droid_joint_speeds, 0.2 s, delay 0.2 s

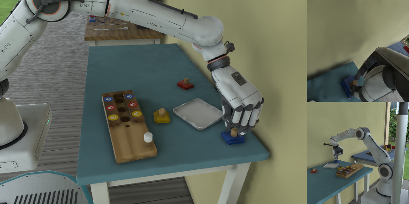R joints 6 39 69 -56 62 55, 805 -175 45, 2 -3 -100, 52 -85 3, 7, tips 22 46 176, 22 87 178, 9 62 105, -14 57 93, -30 55 84. Torso joints 373. Base. Camera 445 -684 489, 16 83 -54, 98 -18 3

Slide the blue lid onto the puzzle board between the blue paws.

[0.00, 0.00, 0.00, 0.00, 0.00, 0.00, 1.00, 0.000, 0.010, -0.004, -0.003, -0.009, -0.004, 0.002, 0.000, -0.011, 0.000, 0.000, -0.012, -0.002, 0.005, -0.012, 0.000, 0.000, 0.000, 0.00]
